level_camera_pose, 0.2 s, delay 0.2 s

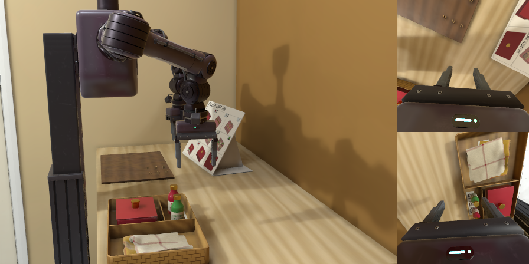R -10 350 1275, 0 100 0, -99 0 -10, 90. L -73 387 1800, 1 100 0, 86 -1 51, 50. Base. Camera 573, 0 20 98, 100 1 0
R498588569500600500401500490090 L482597700501600500586499551050 B500500500

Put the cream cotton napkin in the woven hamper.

R502586574500600500401500488090
